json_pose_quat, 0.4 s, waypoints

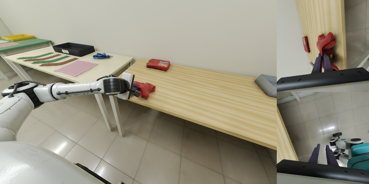R 266 -323 191, 0 0 -100, -92 39 0, 26. L 587 245 92, 82 0 -57, -57 0 -82, 8. Base. Head 24 40. Camera 148 35 454, 70 31 -64, 41 -91 0
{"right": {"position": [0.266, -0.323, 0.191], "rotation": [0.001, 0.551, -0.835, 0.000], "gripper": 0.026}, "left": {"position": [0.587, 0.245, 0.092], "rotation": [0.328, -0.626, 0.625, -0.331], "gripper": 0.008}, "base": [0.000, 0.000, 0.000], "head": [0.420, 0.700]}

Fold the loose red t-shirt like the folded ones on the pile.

{"left": {"position": [0.572, 0.247, 0.078], "rotation": [0.357, -0.610, 0.609, -0.361], "gripper": 0.005}}
